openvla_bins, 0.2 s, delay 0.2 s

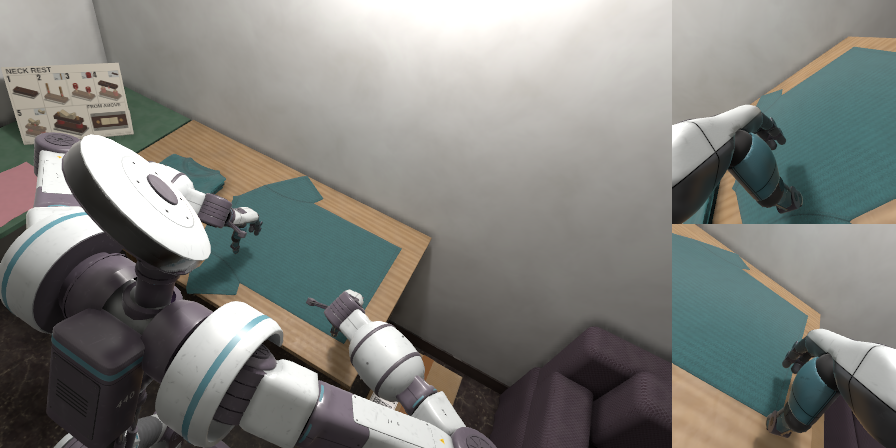R 21 306 1349, -16 68 71, 46 -58 67, 84, tips 22 7 153, 30 111 155, 6 111 154. L -308 52 1445, -15 67 72, -48 59 -65, 83, tips 22 -7 154, 29 -109 155, 6 -110 155. Base. Camera 2027, 15 -68 -72

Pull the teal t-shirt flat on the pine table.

128 130 130 128 128 128 148 128 129 128 128 126 128 128 125 128 108 141 126 128 128 128 140 128 124 128 128 130 128 128 130 128 128 128 128
